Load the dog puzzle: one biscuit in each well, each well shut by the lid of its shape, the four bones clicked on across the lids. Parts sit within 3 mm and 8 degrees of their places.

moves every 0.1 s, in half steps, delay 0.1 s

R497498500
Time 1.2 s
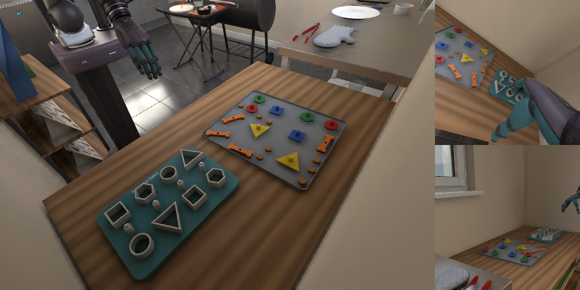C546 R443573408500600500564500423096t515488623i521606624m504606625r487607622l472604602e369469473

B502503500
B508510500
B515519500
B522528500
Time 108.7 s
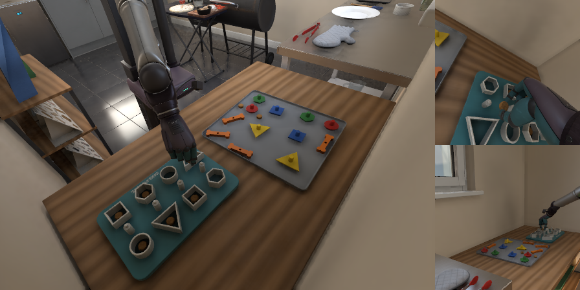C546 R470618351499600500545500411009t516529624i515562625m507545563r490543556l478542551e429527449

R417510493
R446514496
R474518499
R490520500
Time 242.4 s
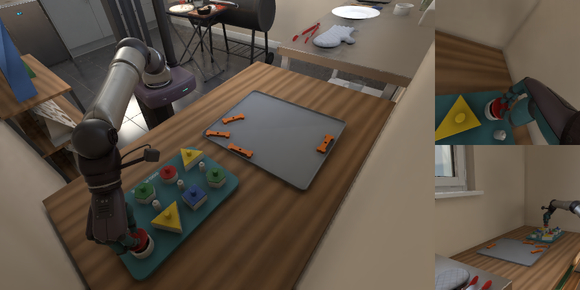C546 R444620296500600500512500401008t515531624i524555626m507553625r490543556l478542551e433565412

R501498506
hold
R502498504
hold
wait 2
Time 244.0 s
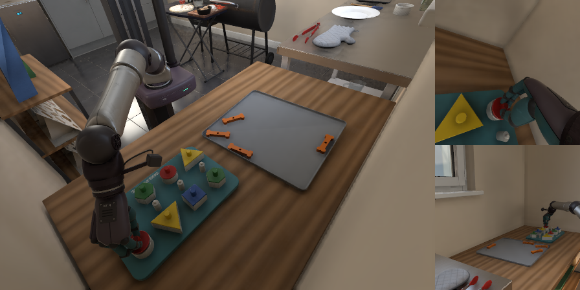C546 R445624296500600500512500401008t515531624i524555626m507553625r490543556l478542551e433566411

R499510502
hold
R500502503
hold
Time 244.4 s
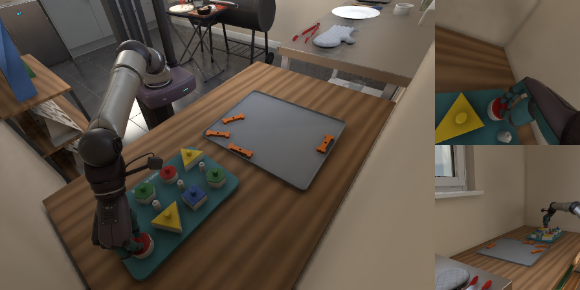C546 R445625296500600499512499401008t515531624i524554626m507553625r490543556l478542551e433567411

hold
Rt501506499i499495499m500498500
R500498503t500499500i500499500m500499500
Rt500498500i500502500m500502500
R500494503t500496500i500504500m500505500
R503476507501504498500t500491499i500515499m500516499r500499502l500499501
R510456514500508500500t500491500i499514499m500515500r500497503l501497503
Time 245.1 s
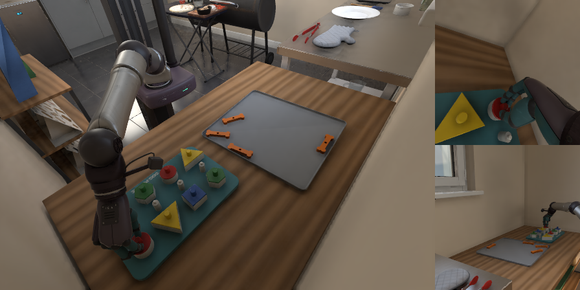C546 R445625296500600500512500401012t515528624i524557626m507555625r490543556l478542551e434567411

R531448539500512500500t500497500i499509499m500510500r500498506l500499504
R554454565500516500500t500503500r500499504l500499503
R572468588500520500500t500504500l500501504
R578482597500520500500m499499500r500501504l501499504
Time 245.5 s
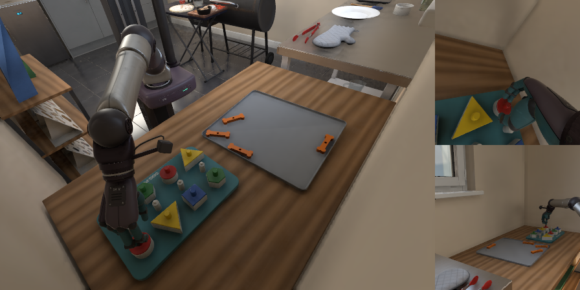C546 R451617303500600500504500400030t515524624i524569625m507569625r490541561l478540555e438558417

R581494599502520501500l501499504
R580498598502520501500r500500502
R581498599502520501500r500500502
R582498599499520502500r500499501
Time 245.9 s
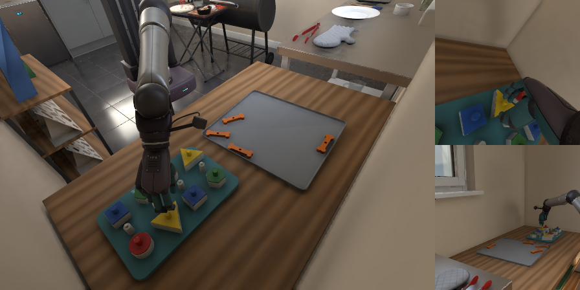C546 R464616319500600500493500400029t515525624i524569625m506568625r490541565l479539559e451546432

R582498599500520500500e572480585
R581498597500520500500
R581498597502520501500
R581498597502520501500
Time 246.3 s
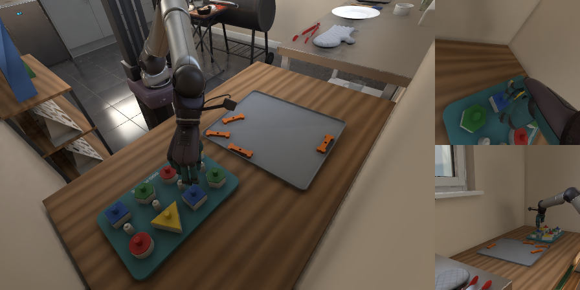C546 R480616338501600499479500402029t515525624i524569625m506568625r490540566l479539559e464541448

R580498598502520501500
R580498598502520501500
R581500597500520500500
R581502597500520500500
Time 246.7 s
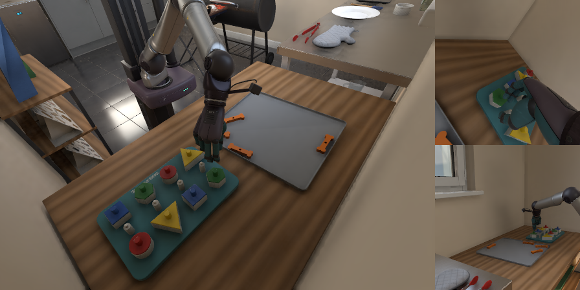C546 R495616356500600500467500406029t515525624i524569625m506568625r490540566l479539559e473540462

R581510597500520500500
R576520593502520501500
R562538576502520501500
R544552556502520501500
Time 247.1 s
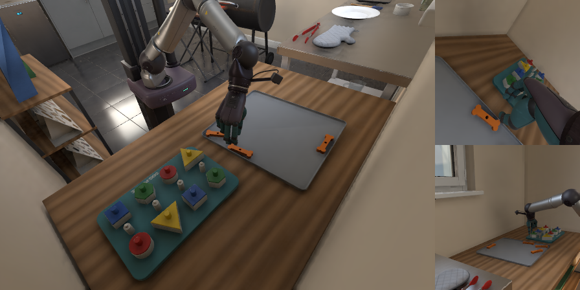C546 R509618373500600500455500411029t515525624i524569625m506568625r490540566l479539559e479542475

R522552531500516500500
R508542513500512500500
R500526503501508498500
hold
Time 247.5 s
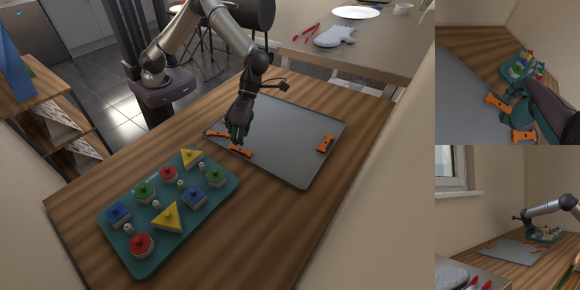C546 R514626379500600499447499415029t515525624i524569625m506568625r490540566l479539559e485548478

R497504500
hold
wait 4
R497498498
hold
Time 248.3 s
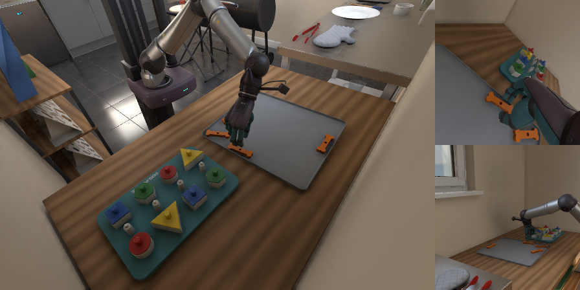C546 R514628379500600500446500416029t515525624i524569625m506568625r490540566l479539559e486549478

hold
R496498499
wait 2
R497502500
R497506500
R497510500
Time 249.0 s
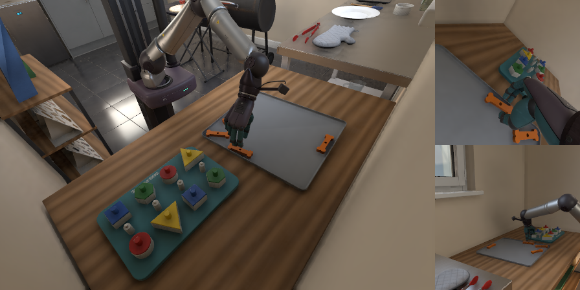C546 R514628378500600500446500416029t515525624i524569625m506568625r490540566l479539559e486549477

R497512500
R497514500
R497514500
R497512500
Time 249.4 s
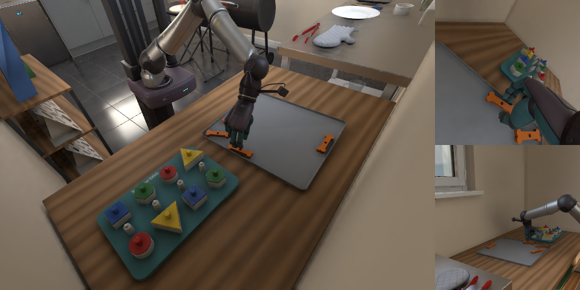C546 R514631378500600500446500416029t515525624i524569625m506568625r490540566l479539559e487549477

R497512500
R497512500
R497510500
R497510500
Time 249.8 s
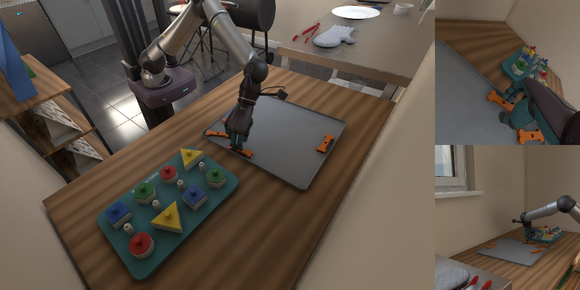C546 R514633378500600500446500416029t515525624i524569625m506568625r490540566l479539559e488550477

R497508500
R497510500
R497510500
R497498500
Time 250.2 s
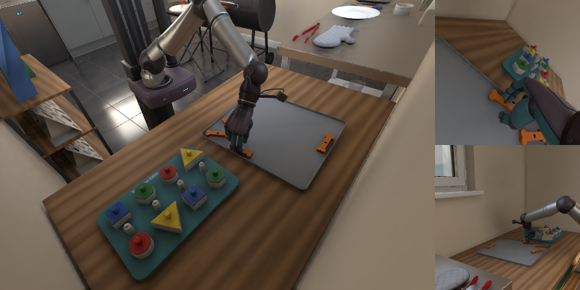C546 R514635378500600500446500416028t515525624i524569625m506568625r490540566l479539559e488551477

Rm501501501
Rm501502501
Rm501502501
hold
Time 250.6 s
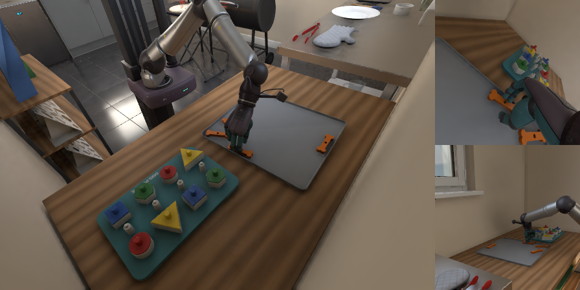C546 R513635378500600500446500416028t515525624i524569625m506568625r490540566l479539559e488551477

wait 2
R499500502m500501501
R503502507
R505502513
R508502520m499501501
R509502526
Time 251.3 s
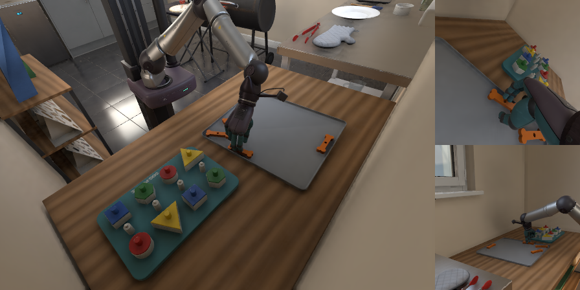C546 R514634379500600500446500416029t515525624i524569625m507569626r490540566l479539559e488551478

R508502523500500500500
R504502518m500499500
R500494507
R496488499
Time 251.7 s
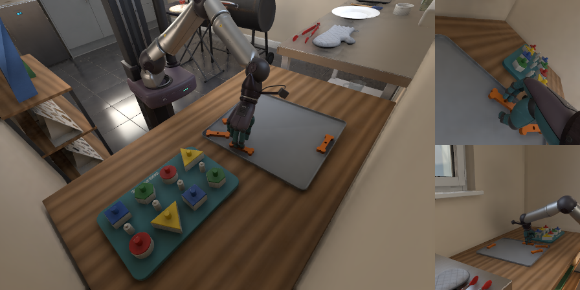C546 R516634383500600499446500416030t515525624i524569625m506570626r490540566l479539559e488551480

R488482489m500499499
R484480484
R486486485
R490490490
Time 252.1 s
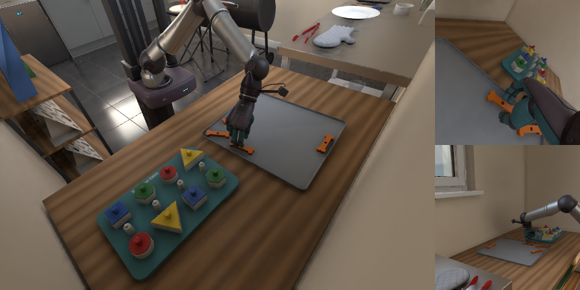C546 R514632382500600500446500416029t515525624i524569625m506568625r490540566l479539559e487549480

hold
hold
hold
R497516498500504500500
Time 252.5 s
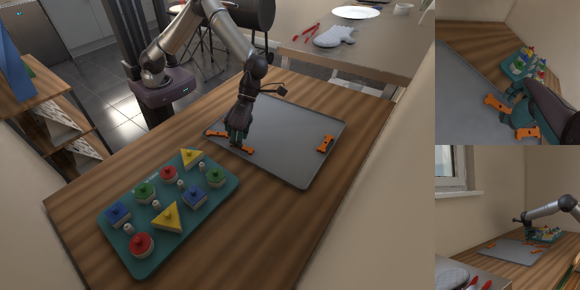C546 R513631380500600500446500416029t515525624i524569625m506568625r490540566l479539559e487549479

R495530494500508500500
R495538494
R497530498
R497516500
